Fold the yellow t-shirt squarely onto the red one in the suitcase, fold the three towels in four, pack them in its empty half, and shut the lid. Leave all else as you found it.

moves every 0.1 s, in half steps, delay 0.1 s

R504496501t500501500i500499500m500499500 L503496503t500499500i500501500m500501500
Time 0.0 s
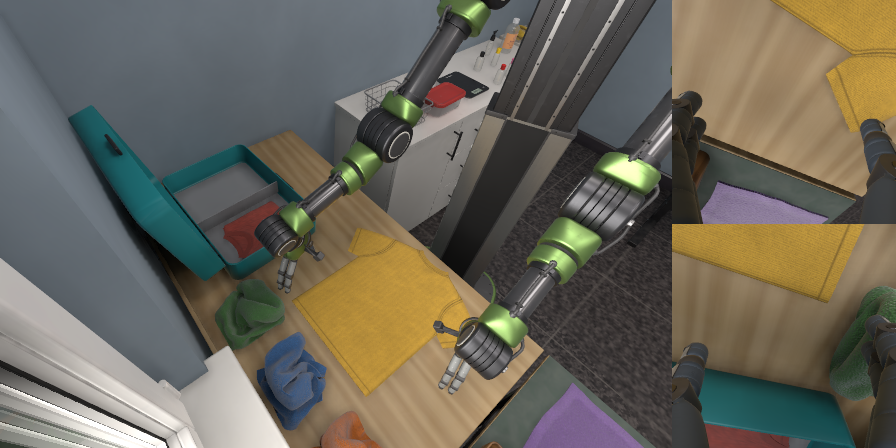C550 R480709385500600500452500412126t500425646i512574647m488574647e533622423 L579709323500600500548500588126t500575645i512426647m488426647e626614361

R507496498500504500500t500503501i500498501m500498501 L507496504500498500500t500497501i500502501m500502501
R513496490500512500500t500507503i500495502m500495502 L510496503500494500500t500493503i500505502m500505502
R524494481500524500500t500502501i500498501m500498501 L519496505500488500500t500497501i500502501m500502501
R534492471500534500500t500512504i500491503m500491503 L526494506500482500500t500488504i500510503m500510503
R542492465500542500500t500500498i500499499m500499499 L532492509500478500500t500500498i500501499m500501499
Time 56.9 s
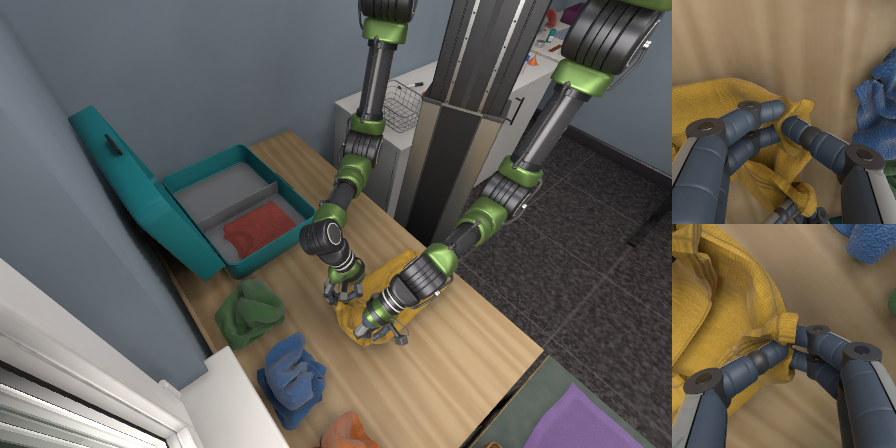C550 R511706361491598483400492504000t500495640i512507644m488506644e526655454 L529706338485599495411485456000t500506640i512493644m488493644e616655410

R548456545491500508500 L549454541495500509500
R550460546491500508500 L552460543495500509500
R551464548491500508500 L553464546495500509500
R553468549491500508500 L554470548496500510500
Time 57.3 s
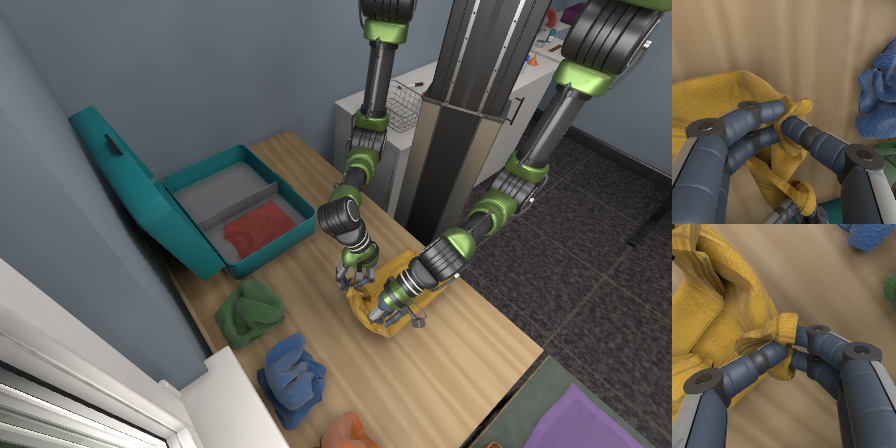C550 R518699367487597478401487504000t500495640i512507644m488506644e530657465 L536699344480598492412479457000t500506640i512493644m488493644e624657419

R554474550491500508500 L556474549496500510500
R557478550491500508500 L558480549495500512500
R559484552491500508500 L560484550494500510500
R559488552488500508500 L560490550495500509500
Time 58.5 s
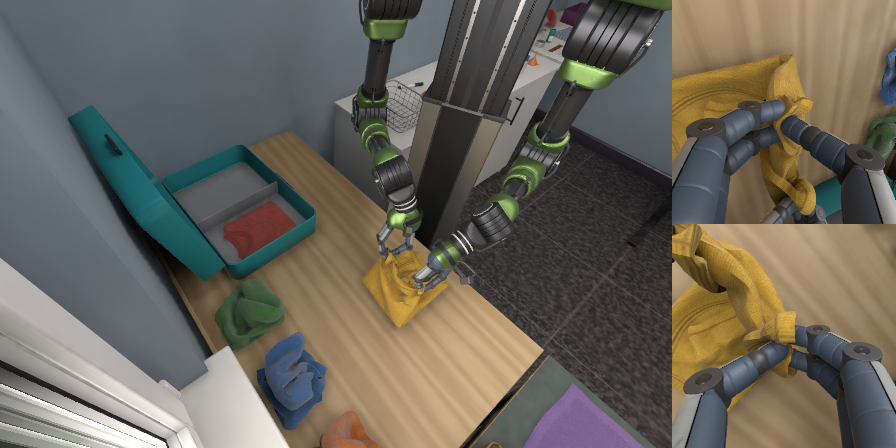C550 R545697391475590464403476508000t500495640i512507644m488506644e530655498 L564697367466593485417463458000t500506640i512493644m488493644e651652452

R554532545 L554534545
R551538542 L551540542499500502500
R549542541 L549544541
R546548538 L546548538
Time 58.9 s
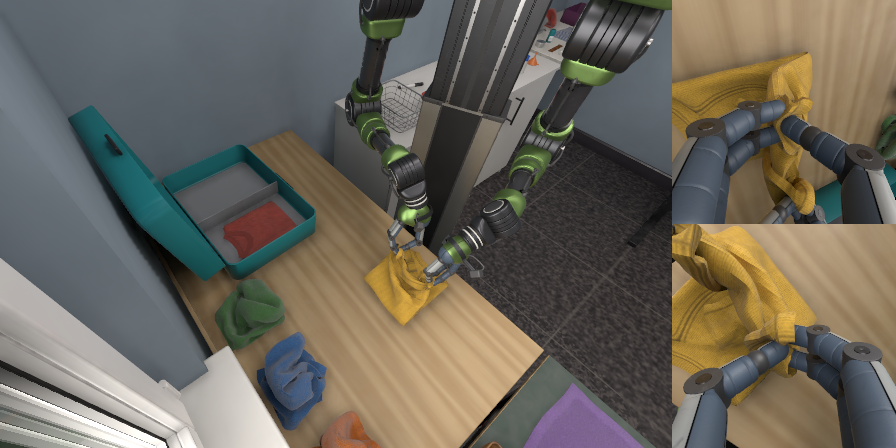C550 R553702398474589463403475508000t500495640i512507644m488506644e524654502 L572702374464592485417461459000t500506640i512493644m488493644e655647461

R543550536 L543550536
R539554532 L540552530
R536552529 L536552529
R530550524 L531550525
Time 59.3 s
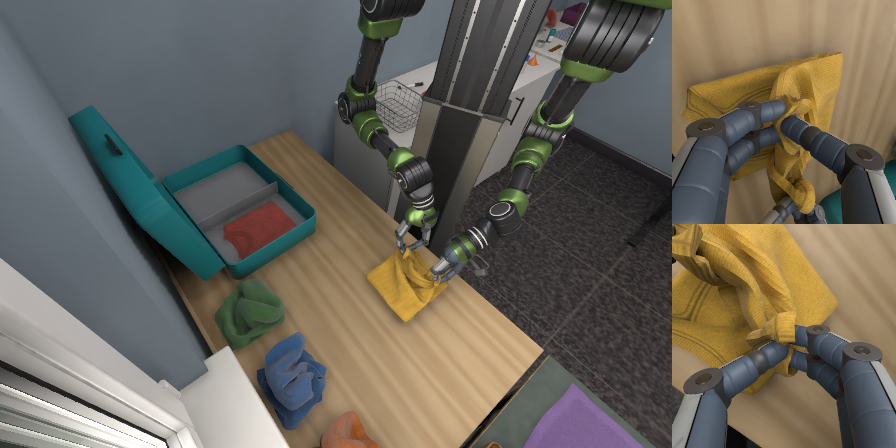C550 R560710403474589463403475508000t500495640i512507644m488506644e520653503 L579710379464592485417461459000t500506640i512493644m488493644e655644468

R524542521 L525544520
R517530515 L516530512
hold
hold
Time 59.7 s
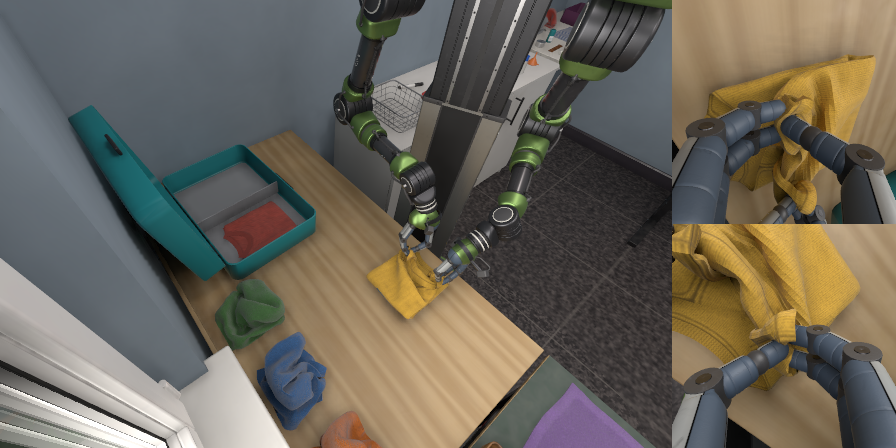C550 R564716406474589462403475508000t500495640i512507644m488506644e518653502 L583716382464592485418461459000t500506640i512493644m488493644e654643470

hold
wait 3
R498500499
hold
hold
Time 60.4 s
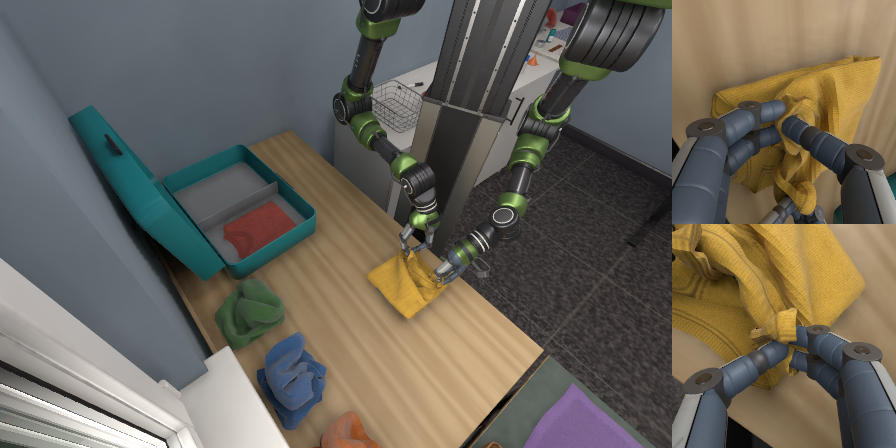C550 R564717406474589462403476508000t500495640i512507644m488506644e518653502 L583717382464592485417461459000t500506640i512493644m488493644e654643470

L500500500
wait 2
R502502501 L503502503
R503504505 L508504507
R505508507 L512506511
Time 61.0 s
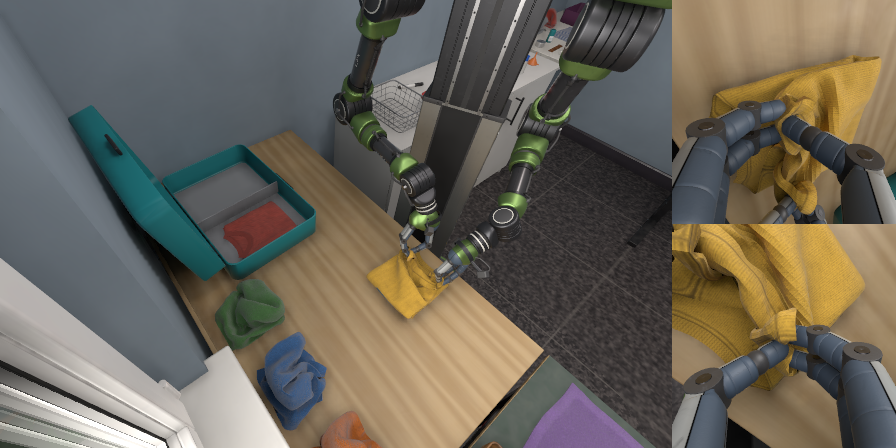C550 R564717406474589462403476508000t500495640i512507644m488506644e518653502 L583717382464592485417461459000t500506640i512493644m488493644e654643471

R506510508 L514508512
R508512509 L515510513
R508514509 L517512515
R509516511 L517514515
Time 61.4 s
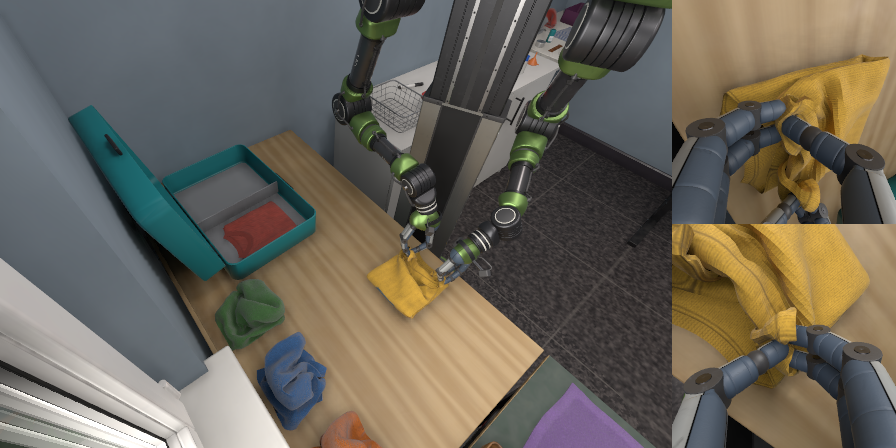C550 R565719408474589462403476508000t500495640i512507644m488506644e517653502 L585719384464592485417461459000t500506640i512493644m488493644e652642473

R508516509 L517514515
R508516509 L515516513
R508514507 L514516512
R508514507 L512514511
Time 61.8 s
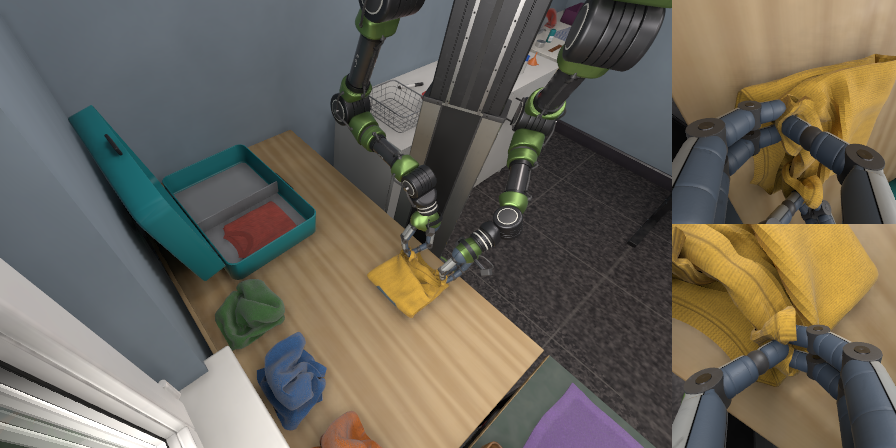C550 R566721409474589462403476508000t500495640i512507644m488506644e516653501 L588721387464592485417461459000t500506640i512493644m488493644e650641476

R506512505 L509512508
R505508504 L509508505
R503504503
hold
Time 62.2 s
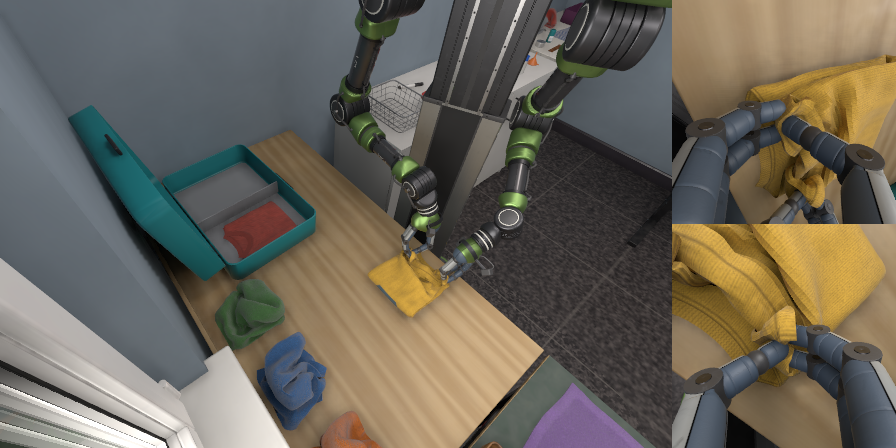C550 R567723410474589462403476508000t500495640i512507644m488506644e516653501 L589723388464592485417461459000t500506640i512493644m488493644e649641477

hold
L500500500
R500500500
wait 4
R500500500501500498500 L500500500501500498500
R498500499504500498500t500520488i500482490m500482490 L498500499503500497500t500481489i500518491m500517492
R500500497508500494500t500514493i500487494m500487494 L498502499502500494500t500486493i500513494m500513494
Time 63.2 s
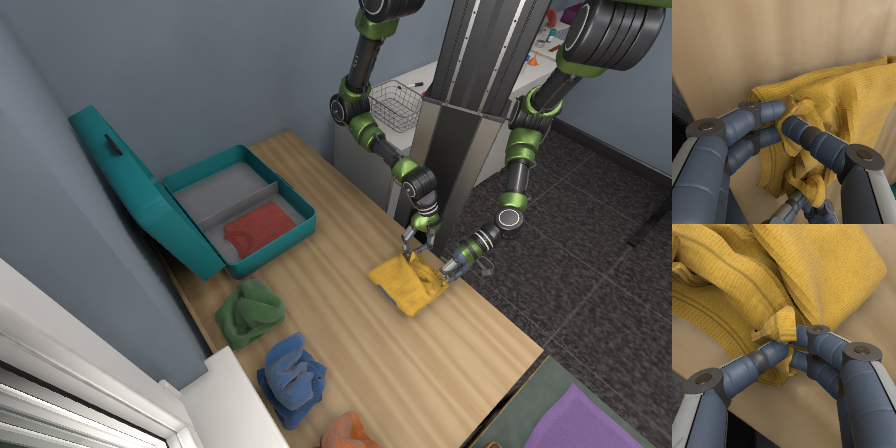C550 R567723410475589463403476508000t500495640i512507644m488506644e516653501 L589723388465592485417462459000t500506640i512493644m488493644e649641477

R498500496511500491500t500500501i500499500m500500499 L497502497504500490500t500489495i500511495m500510496
R497502495513500488500t500489505i500508502m500508502 L496504499505500488500t500493498i500507497m500506498
R497502495516500485500t500486505i500511502m500511502 L495502496508500485500t500504502i500497500m500497501
R497502492520500483500t500484505i500512503m500513503 L495504496510500482500t500512504i500490502m500490502
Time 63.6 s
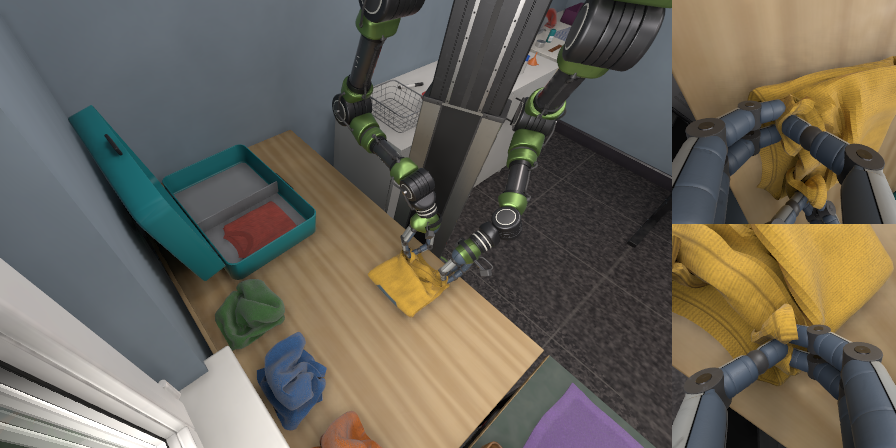C550 R567723409479592468402480507002t500491643i512510645m488510645e519653501 L589723387469594487416467458000t500506641i512492645m488492645e653642473

R497502492523498480500t500492502i500507502m500507502 L494504495513500479500t500513504
R501502493524498479500t500496500i500504500m500505500 L494504498514502478500t500515504i500489502m500489502
R504502495521498479500m500502500 L498504499513500479500t500508502i500494501m500494501
R509502502516500485500 L506502505t500503500
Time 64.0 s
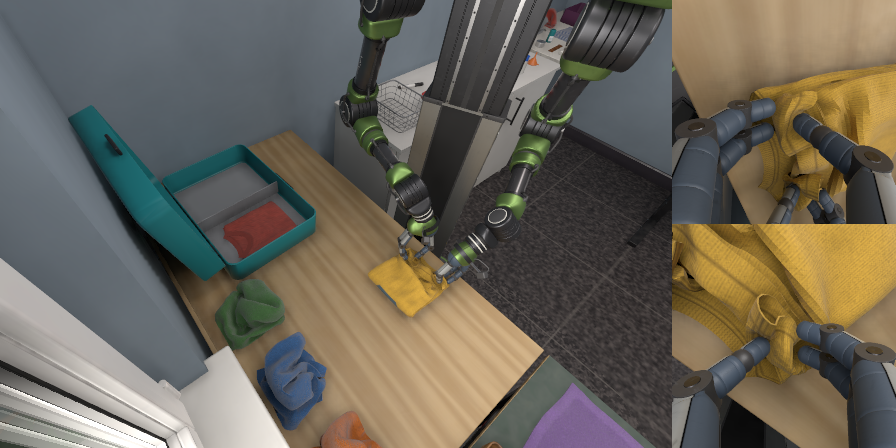C550 R567724408489597479401490504023t500479646i512519647m488519647e524654499 L588724387480598494412479457021t500520646i512482647m488482647e656644467

R515502508i500501500 L512502508505500491500
R519502514 L517500515
R523502520 L520500517
R524502521 L523500520
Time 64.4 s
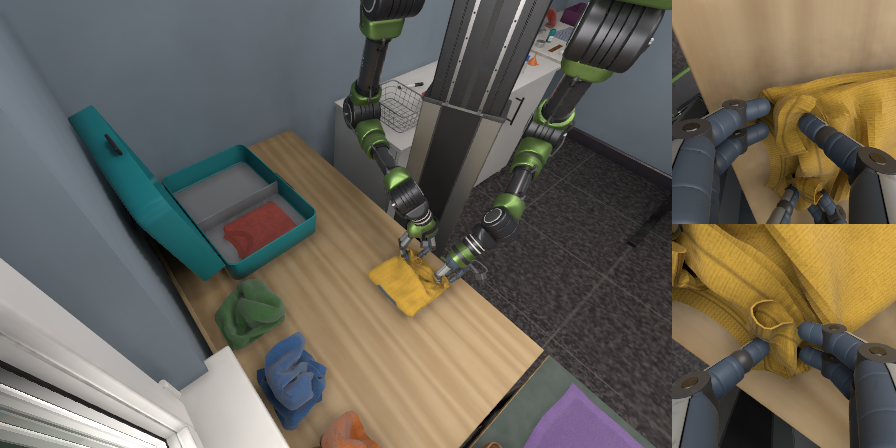C550 R569724409494599485400495504024t500479645i512520646m488520647e525655498 L590724388485599497411485456024t500521645i512480647m488480647e657644468

R524500521 L524500518
R525500520 L524500518
R525498520 L522500517
R525498520 L521500519
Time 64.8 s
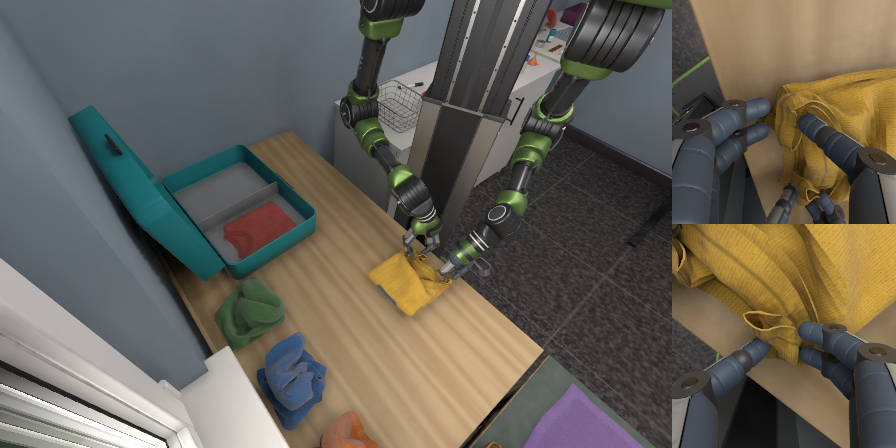C550 R573725413494599485400495504024t500479645i512520646m488520647e522654499 L594724391485599497411485456024t500521645i512480647m488480647e656642472

R524498521 L520498517
R523498520 L519498514
R524496518 L519496514
R521496516 L517498515
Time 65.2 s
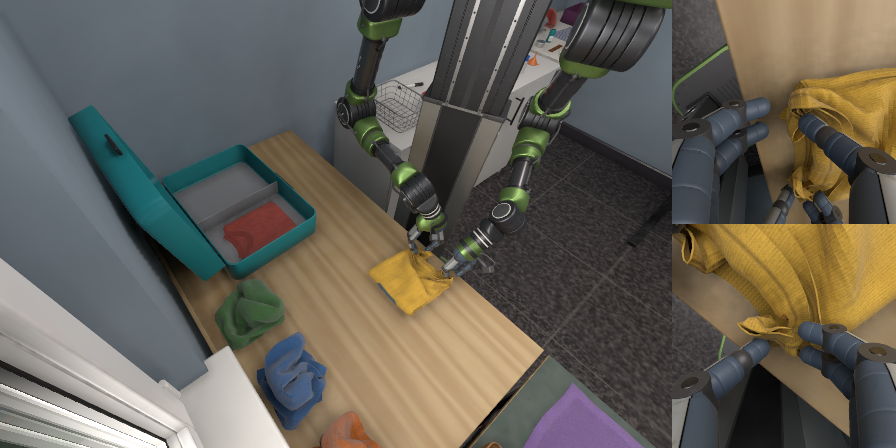C550 R577724416494599485400495504024t500479645i512520646m488520647e520654499 L597724394485599497411485456024t500521645i512480647m488480647e653640477

R517498515 L514498512
R511500509 L509498508
R506500505
hold
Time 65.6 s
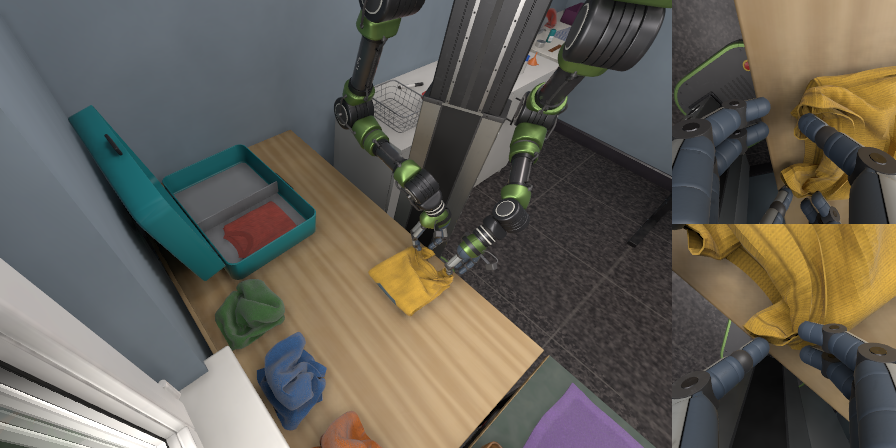C550 R580724418494599485400495504024t500479645i512520646m488520647e519654498 L599724395485599497411485456024t500521645i512480647m488480647e652638479

hold
hold
hold
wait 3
R502484501t500499500i500501500 L502486501t500501500i500499500m500499500
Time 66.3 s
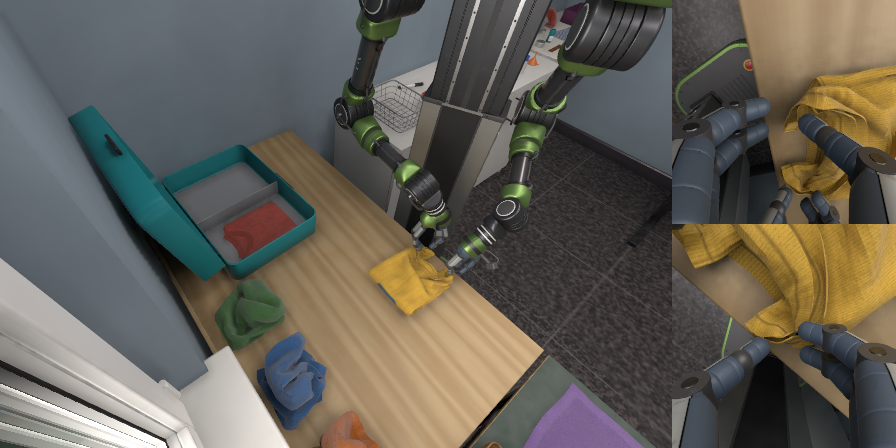C550 R580724418494599485400495504024t500479645i512520646m488520647e519654498 L599724396485599497411485456024t500521645i512480647m488480647e652638479

R502468501t500498500i500502500m500502500 L503470500t500502500i500498500m500498500
R497454500 L498454496
R490448496 L491446489
R477448490 L477448480
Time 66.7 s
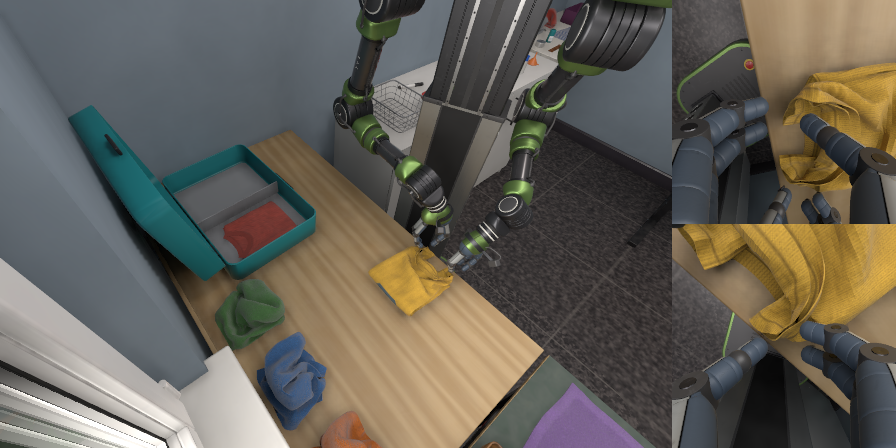C550 R580718418495599485400495504028t500477645i512522646m488522647e518654499 L599718395485599497411485456027t500523645i512478647m488478647e652637480

R466452481 L465452470
R453460472503498500500 L452462461
R444470464 L443470453500500497500
R437482460506498500500 L436480449500500494500
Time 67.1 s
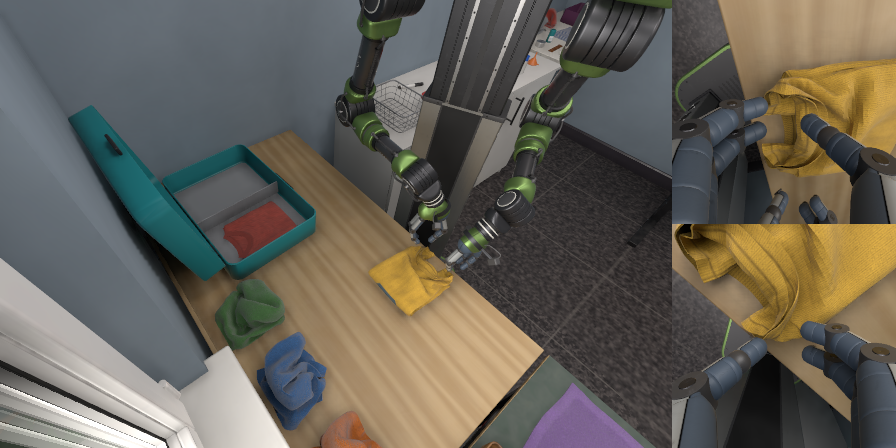C550 R573711415495599485400495503028t500477645i512522646m488522647e521654501 L593712390485599497411485456027t500523645i512478647m488478647e657641473

R434490457507498498500 L433488446501500493500
R431496455510498498500 L431496445502500491500
R429500453510498498500 L431500445502500491500
R429502453510498498500 L431502445501500490500
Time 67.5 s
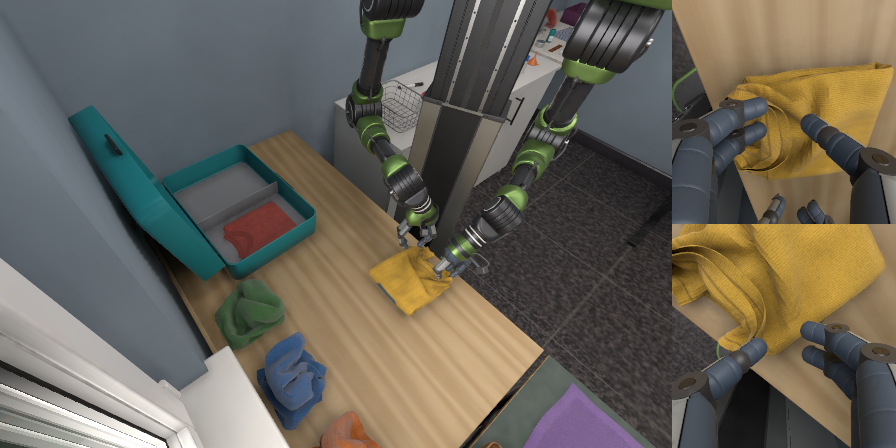C550 R563710408497599490400497502028t500477645i512522646m488522647e528655498 L582710381490599498411490456027t500523645i512478647m488478647e656648458

R431506455510496498500 L433504446501500490500
R432510456510496498500 L434508447501500490500
R436516457510498498500t500499500i500501500 L437514450504500490500t500501500i500499500m500499500
R442524463510498501500 L439524454504500490500
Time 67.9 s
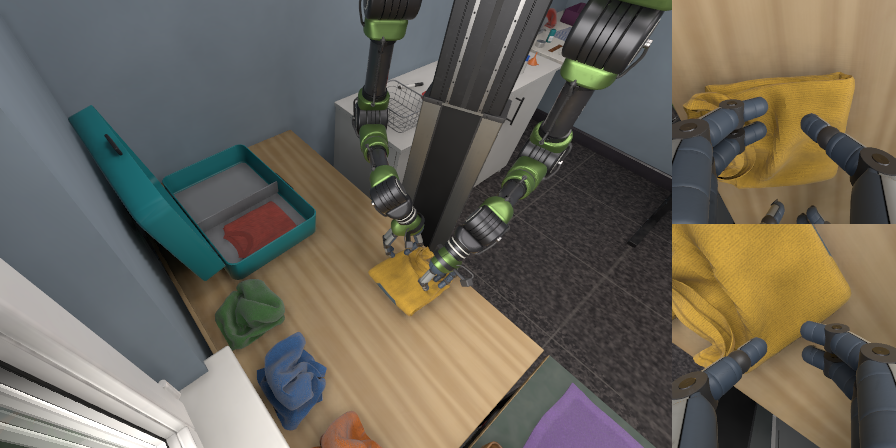C550 R552712400498600495400498500028t500477645i512522646m488522647e533657489 L572712373495600499410495456028t500523645i512478647m488478647e649654445

R448530465509500502500 L445530460504500490500
R459534471 L454534465504500490500
R465534477504500501500 L463534473502500491500
R478524486 L476524482
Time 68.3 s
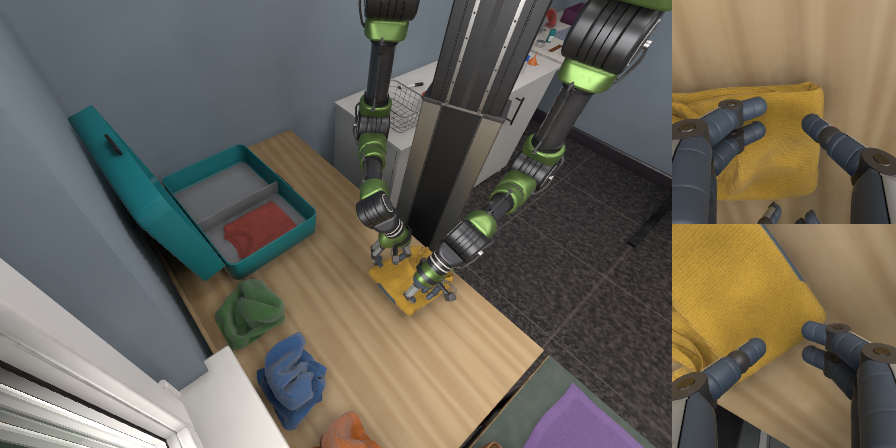C550 R544717395498600499400498499030t500476645i512523647m488522647e533657482 L564717366501600501410501456029t500524645i512477647m488477647e640657435

R490514494502500501500
hold
hold
hold
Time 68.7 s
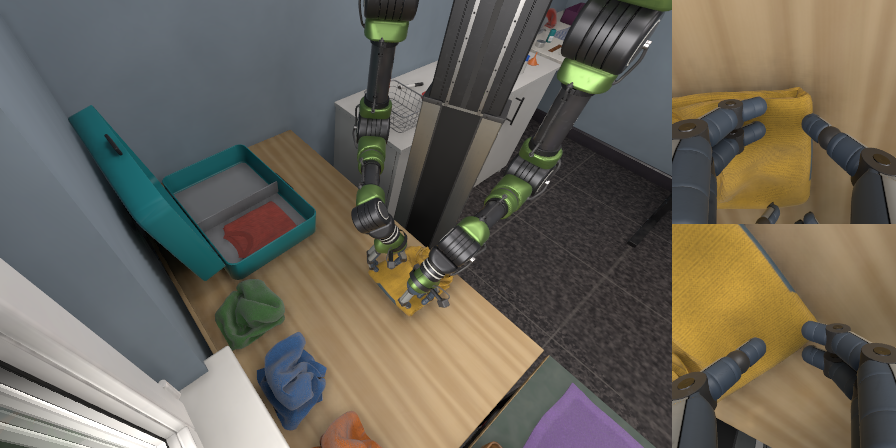C550 R543719394497600500400497499030t500476645i512523647m488522647e533657480 L562719365502600501410503456029t500524645i512477647m488477647e638657433

hold
R500504500 L500504503
R500510500 L500510503
R502518501 L500518506
R503524500 L501524508
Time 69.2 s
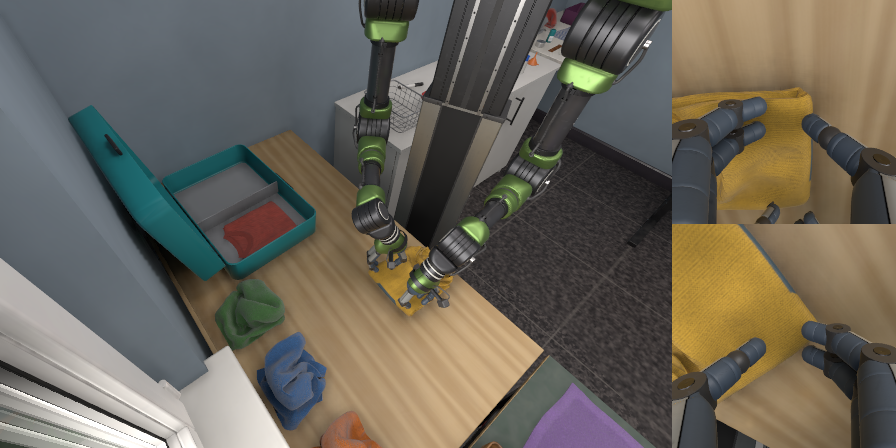C550 R543720394497600500400497499030t500476645i512523647m488522647e533658480 L562720365502600501410502456029t500524645i512477647m488477647e638657433

R504528501 L501530508
R503530500 L501530508
R503530500 L500532506
R502530501 L500530506
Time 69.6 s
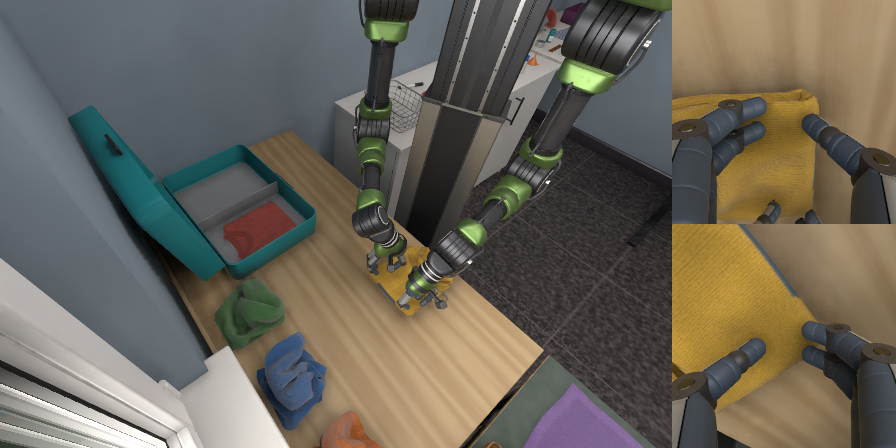C550 R543724394497600500400497499030t500476645i512523647m488522647e533658479 L562724366502600501410502456029t500524645i512477647m488477647e639657433

R502526501 L500526503
R502522501 L500520503
L500514503
hold
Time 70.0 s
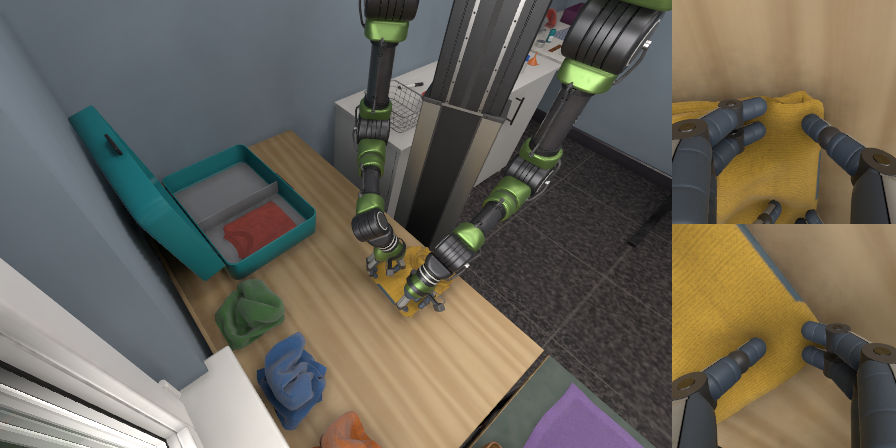C550 R543728394497600500400497499029t500477645i512522646m488522647e533657478 L562728366502600501410502456029t500523645i512478647m488478647e638657432

Rm500501500 L502506501
Rt500499501 Lt500501501
Ri500501501 Li500499500
R500504503t500498501
Rt500500501i500499501m500499500 Lt500499501i500501500m500502500
Rt500504499i500497499m500496499 L503506503t500496499i500504499m500504499
Rt500512496i500491497m500490497 Lt500489496i500510497m500509497
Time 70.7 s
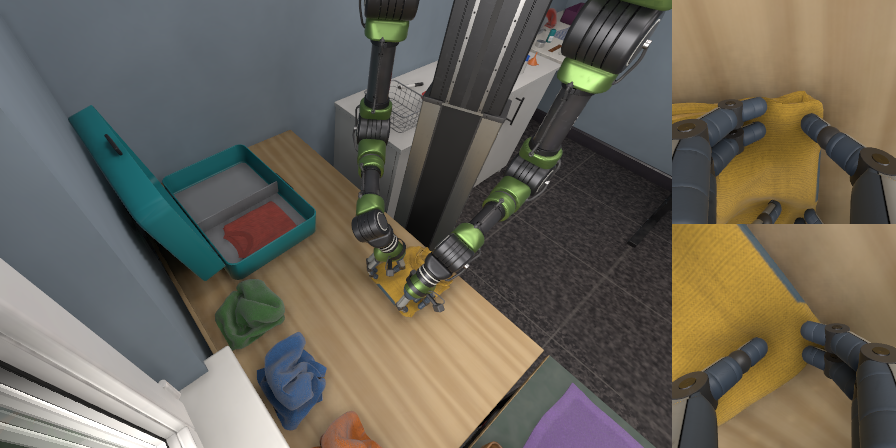C550 R543728394497600500400497499027t500478645i512522647m488522647e533658479 L562728366502600501410502456027t500522646i512478646m488478647e638657432

Rt500522491i500483494m500483494 L505506504t500479491i500517494m500517494
Rt500526487i500480492m500479492 Lt500474487i500520492m500521492
Rt500518491i500484494m500485494 Lt500481491i500515494m500516494
Rt500507498i500492498m500492498 Lt500488495i500512496m500512496
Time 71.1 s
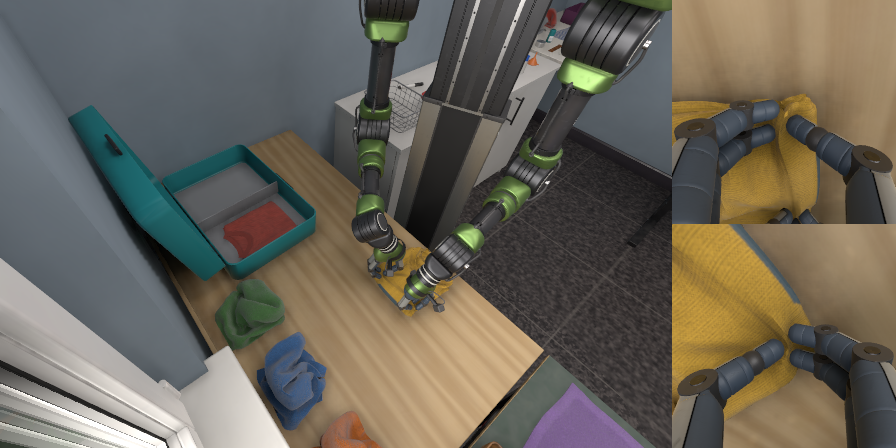C550 R543729394497600500400497499000t500496638i512508642m488509642e533658479 L563729367502600501410502456001t500507639i512489643m488488643e639657433

R503500503t500503500i500495499m500494499 L503500503t500490497
Rt500505499i500494498m500493498 Lt500488495i500513496m500513496
Rt500510495i500489496m500488495 L505502504t500481490i500518492m500519492
Rt500510496i500490497m500489496 Li500519492
Rt500516492i500485494m500484493 Lt500479488i500520491m500520491
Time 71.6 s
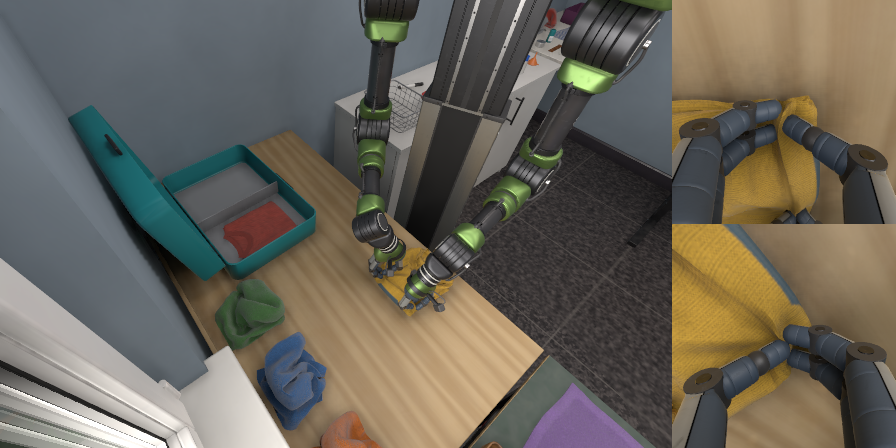C550 R544729394497600500400497499000t500496639i512508643m488508643e533658479 L563729367502600501410502456000t500507640i512490644m488489644e639657433

Rt500518490i500483492m500482491 L503502505
Rt500519488i500482491m500480490 Li500520490m500520490
Lm500521490
Ri500482491 L505504504
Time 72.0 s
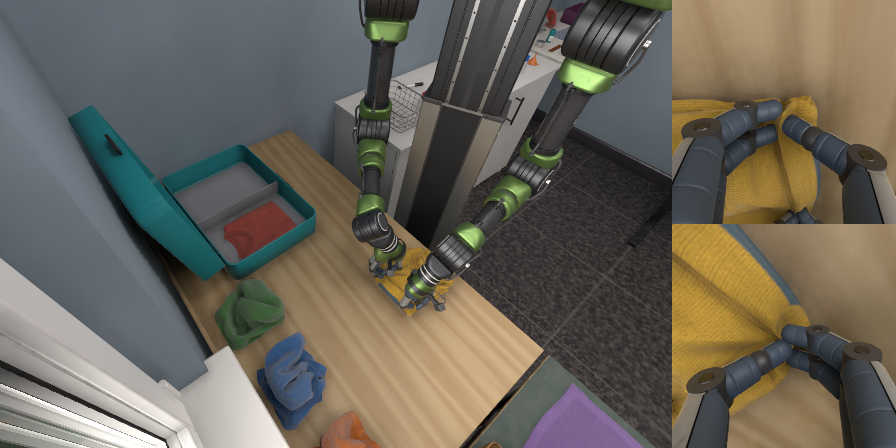C550 R544729394497600500400497499000t500498639i512506643m488508644e533658479 L563728367502600501410502456000t500507640i512490644m488490644e639657433

Rt500518489m500480490
hold
Rt500518489 Lt500478487
Rm500479490
Ri500484492
Rm500479489
Rt500519488
Ri500484491m500479489
R502494504499500502500 L503496503499500502500
R500486503497500503500 L503488503498500506500
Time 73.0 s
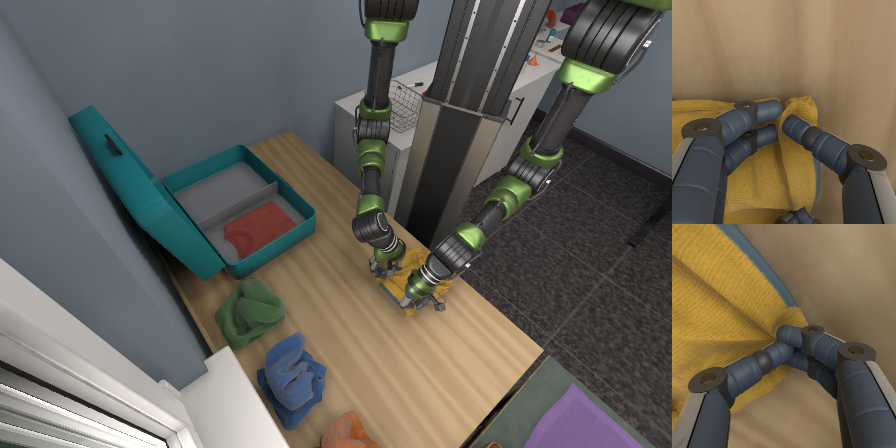C550 R544729394497600500400497499000t500499639i512503643m488507645e533658479 L563728367502600501410502456000t500507641i512490644m488490645e639657433

R500476503495500506500 L505478504495500509500
R500468503492500506500 L503470503494500513500i500521490
R500462503491500508500 L503462503491500516500
R499458502489500509500t500519488 L502458501490500518500
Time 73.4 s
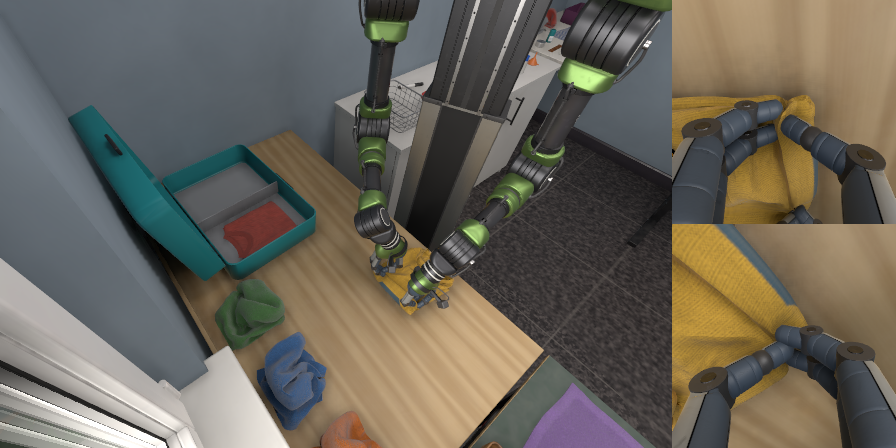C550 R544724394494600496400494500000t500499639i512502643m488507645e533657482 L563725367496600498410495456000t500506640i512491644m488490645e642656436

R499458502489500512500 L502458501488498519500m500521489
R497456500487500515500 L500456500487500518500
R496458502485500517500 L498456499486500519500
R496458502484500518500m500478488 L498456499486500519500
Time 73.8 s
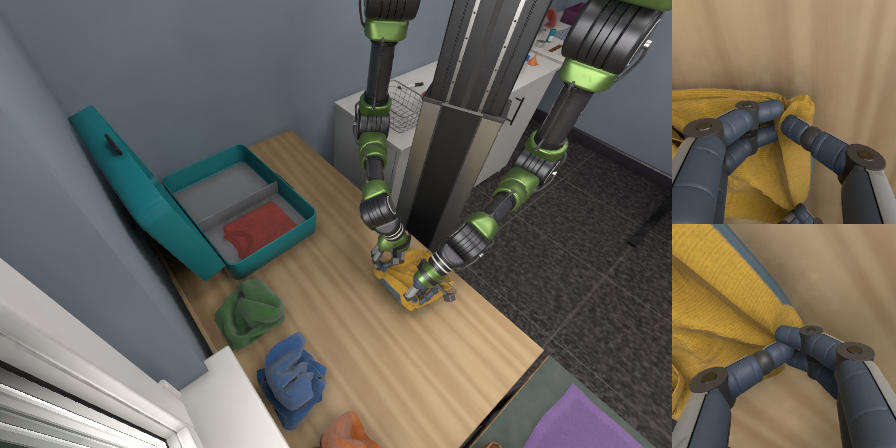C550 R543718394487599490401487500000t500499639i512502643m488507645e533657486 L563718367486599491411484457000t500506640i512491645m488490645e646655441

R496460502486500519500 L498460499484500521500
R496460502486500519500 L498462499486500519500
R496464502487500518500 L498464499485500517500
R497468500488500514500 L498468499488498514500
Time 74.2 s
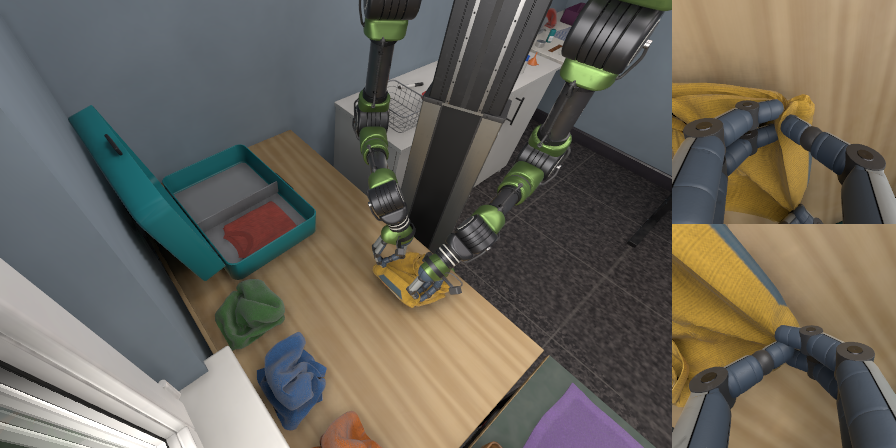C550 R542711394477596482403477502000t500499639i512502643m488507645e532657490 L563712366476596484414471459000t500506640i512491644m488490645e650654446

R499478502492500509500 L498476499
hold
hold
L499498502499500502500
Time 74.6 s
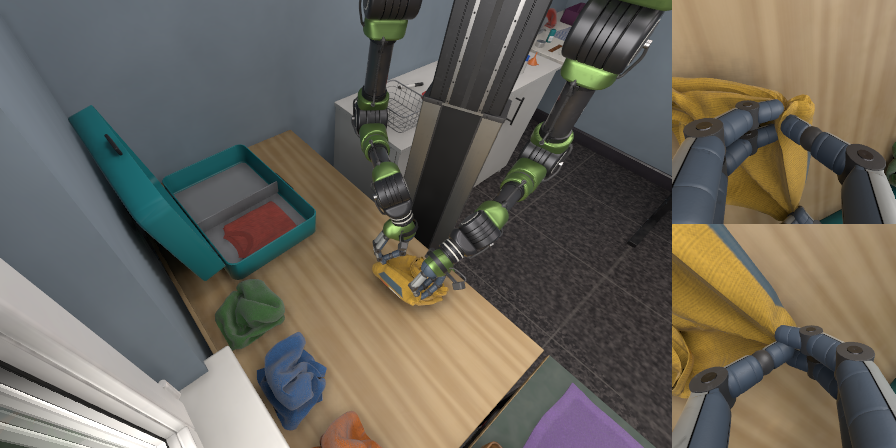C550 R542709394473594479404473503000t500499639i512502643m488507645e532656492 L562709366472594480415466459000t500506640i512491644m488490645e651653447

hold
L502500501
L502500501
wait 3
R497486500496500505500 L498486499496502505500
R494474498494500510500 L496474499492502509500
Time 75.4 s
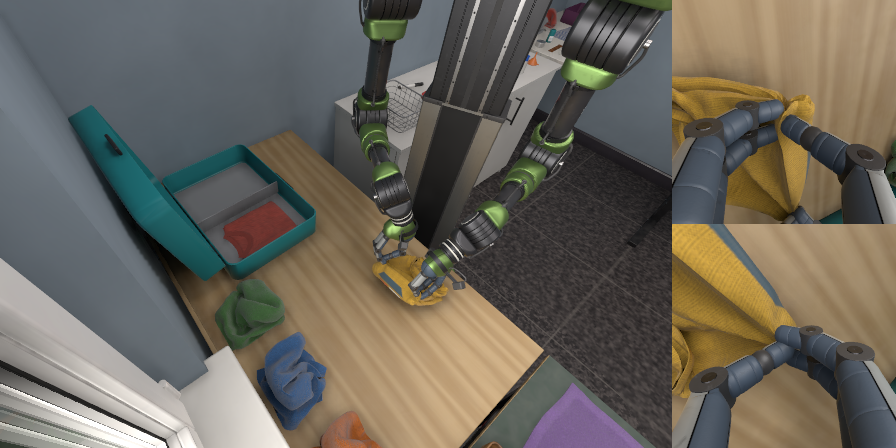C550 R542709394473594479404473502000t500499639i512502643m488507645e532656492 L562709366472594480415466459000t500506640i512491644m488490645e651653447

R493458496488500516500 L493458496487502515500
R491450495483500522500 L493450496483502522500
R491442495480500525500 L491442495480502525500
R491438495479500527500 L491438492479500527500
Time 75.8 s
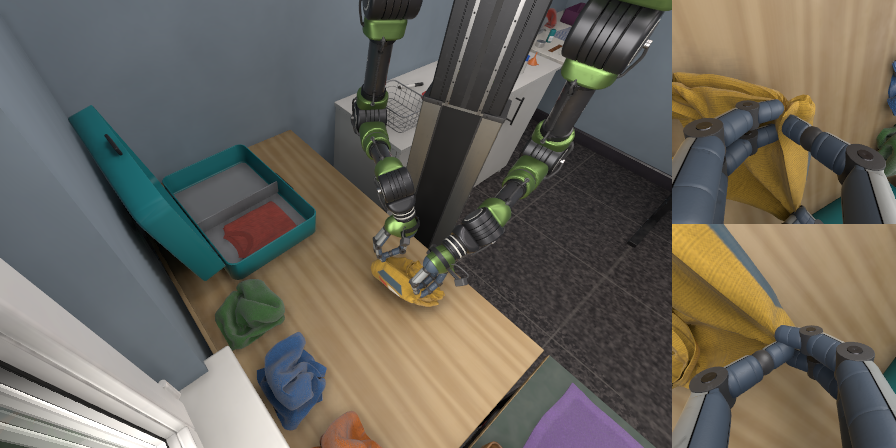C550 R540702393465590473406465504000t500499639i512502643m488507645e530656494 L561703365464590474418456463000t500506640i512491644m488490645e654652450

R490436494479500527500 L489436491478500526500
R488436492479500527500 L489436491478500526500
R487436491480500525500 L489436491479502524500
R487436491482500524500 L489436491479502524500
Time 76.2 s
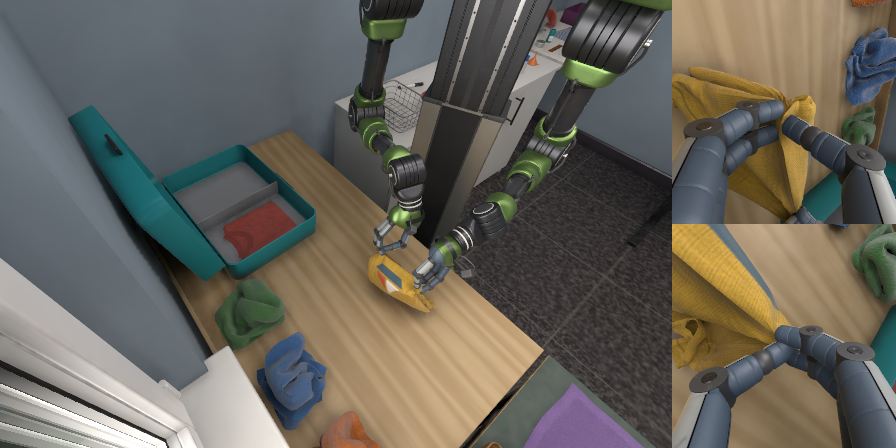C550 R538692391453580463412453509000t500499639i512502643m488507645e528655496 L559692363452580464425441469000t500506640i512491644m488490645e656650454

R488438492482500524500 L487438491479502521500
R489442491481500521500 L487442491480502520500
R488448492483500520500 L488446492483502517500
R490456494487500515500 L490454494485502514500
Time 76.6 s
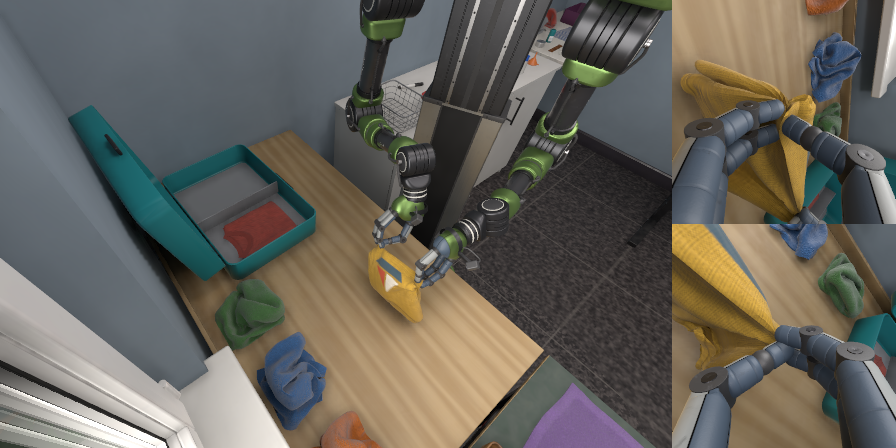C550 R536682389444570455419443514000t500499639i512502643m488507645e526655496 L557683362443570457432430477000t500506640i512492644m488491645e657649455

R493470496 L494470495491502511500
L497484497
hold
hold
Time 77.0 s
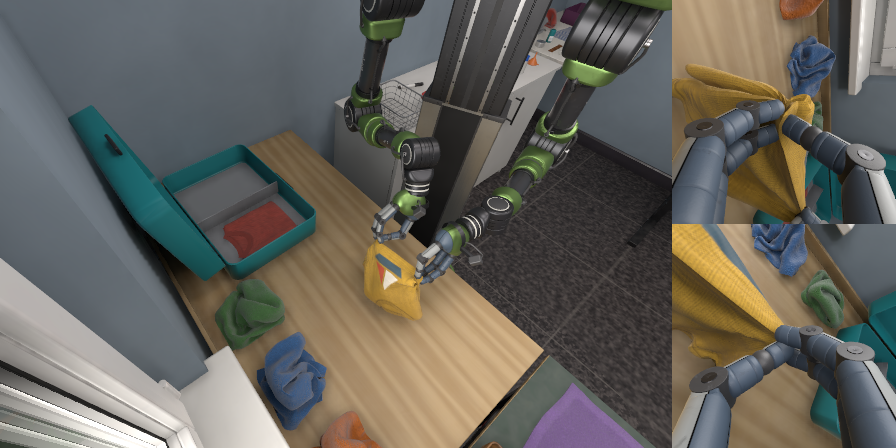C550 R535678388440565452422440517000t500499639i512502643m488507645e526655496 L556678361439564454436425481000t500506640i512492644m488491645e657649456

hold
hold
R502496501 L500496503
R502488501e500490497 L500486503e500490500
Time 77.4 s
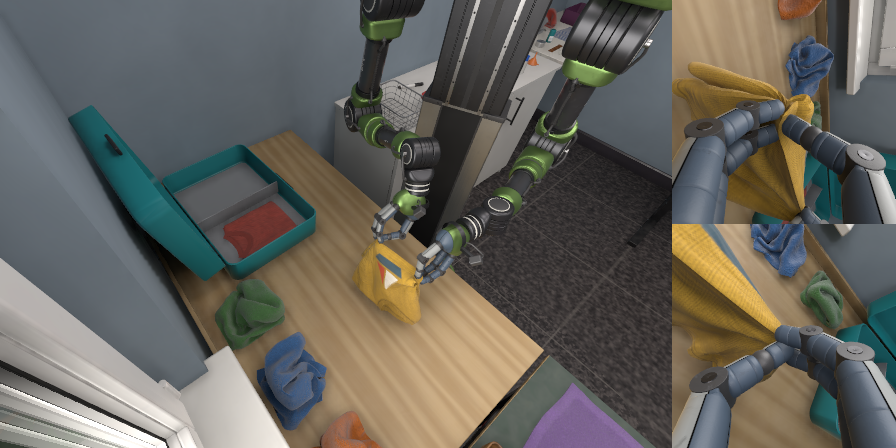C550 R535678388440564452422440517000t500499639i512502643m488507645e526655496 L556678361439564454436425481000t500506640i512492644m488491645e657649456

R502472501e500474497 L500472503e500474500
R500454500e501458498 L500454500e500458500
R499438502e500448497 L500438500e500448500
R499434502e500444497 L500434500e500444500
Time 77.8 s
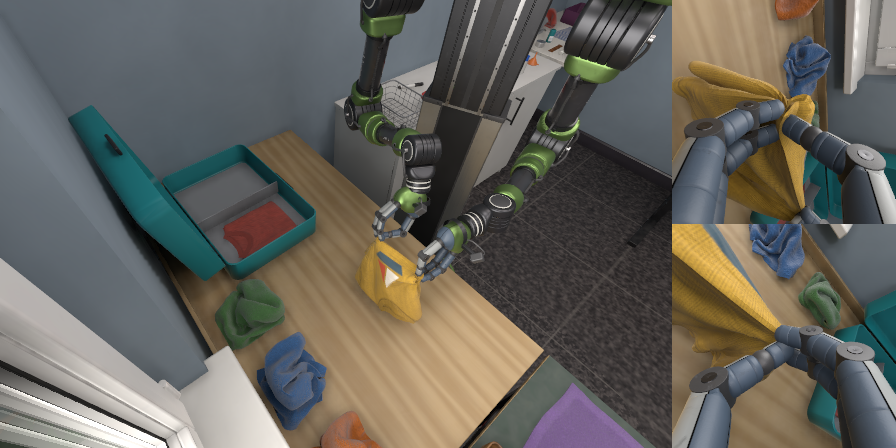C550 R535673388440564452422440517000t500499639i512502643m488507645e526650495 L556673361439564454436425481000t500506640i512492644m488491645e657644456

R500434503e500444497 L502434501e500442500
R502440501e500444497 L502440501e500444500
R502444501e500444500 L502442501e500444500
R500444500e500444500 L500444500e500444500
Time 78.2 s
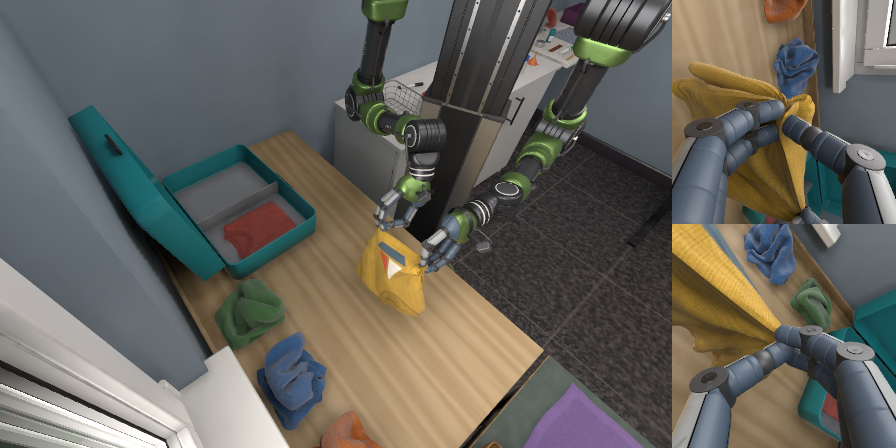C550 R535663388440565452422440517000t500499639i512502643m488507645e526642495 L556663361439564454436425481000t500506640i512492644m488491645e657635456

R499444502e500442500 L499444502e500444500
R499444502e500442500 L499444502e500444500
R500446503e499444502 L500446503e500444500
R502454501e497444503 L502452501e500444500
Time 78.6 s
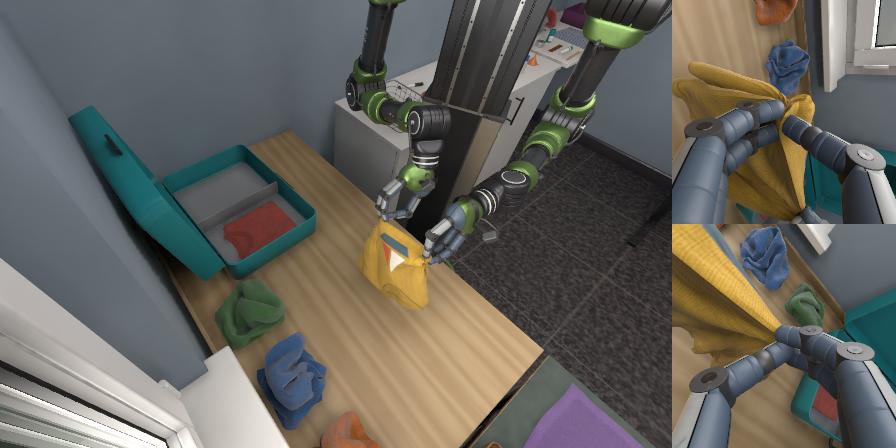C550 R535654388440565453422440517000t500499639i512502643m488507645e526633495 L556654361439564454436425481000t500506640i512492644m488491645e657626456

R502468501e497454503 L502466501e500454500
hold
hold
hold
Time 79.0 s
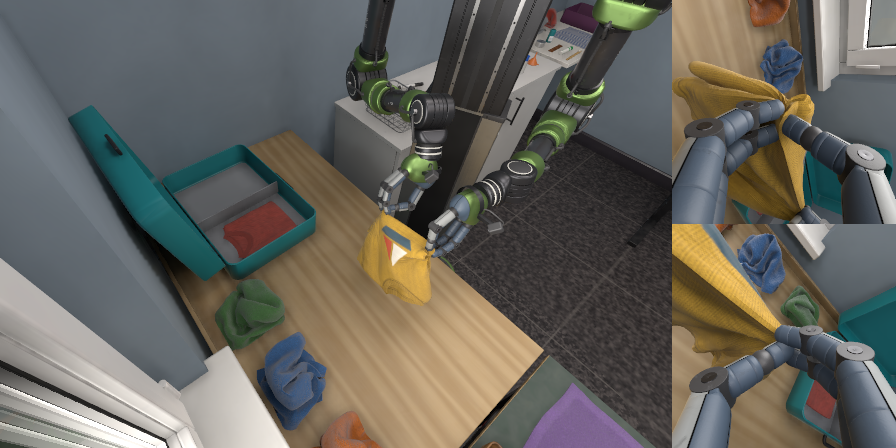C550 R535649388440564453422440517000t500499639i512502643m488507645e526627495 L556649361439564454436425481000t500506640i512492644m488491645e657620456

hold
hold
R509502511501500498500 L512502511501500498500
R521508521503500497500 L524508521504500495500
R535514533505500494500 L535514533507500492500
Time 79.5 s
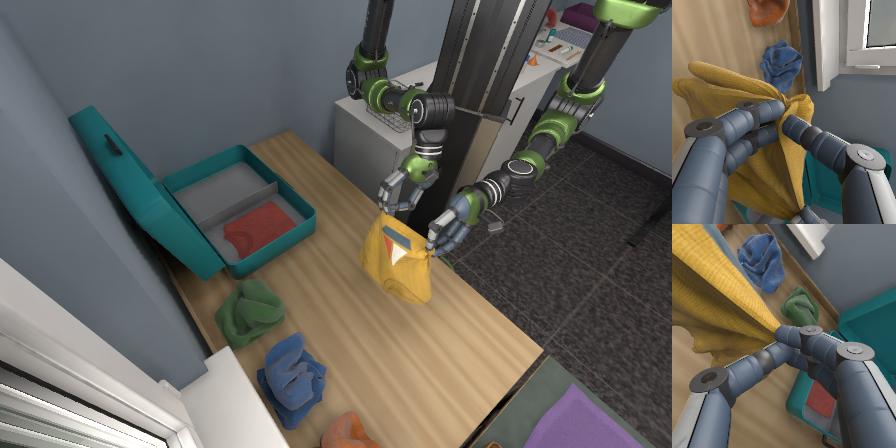C550 R535649389440565453422440517000t500499639i512502643m488507645e526627496 L556649361439564454436426481000t500506640i512492644m488491645e657620457

R542518540508500491500 L544518541508498491500
R548520545509500489500 L550522546509498489500
R551524548509500489500 L553524549509498489500
R554526548509500489500 L556526549511500488500
